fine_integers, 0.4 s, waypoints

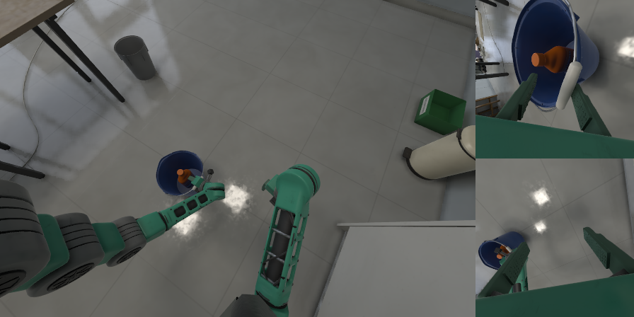R 403 9 605, 0 0 -100, 0 -100 0, 104. L 222 376 293, -18 68 -71, 18 -69 -70, 62. Base. Camera 238 40 1247, 25 26 -93, 73 -69 0
40282,941,60494,-31416,-9,-2,10400,22187,37590,29341,-23494,-2950,1233,6213,0,0,0

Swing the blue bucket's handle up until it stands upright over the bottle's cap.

40281,972,60498,-31419,-9,-17,10400,21587,39880,33081,-23791,-3009,1115,1798,-8,-1,1
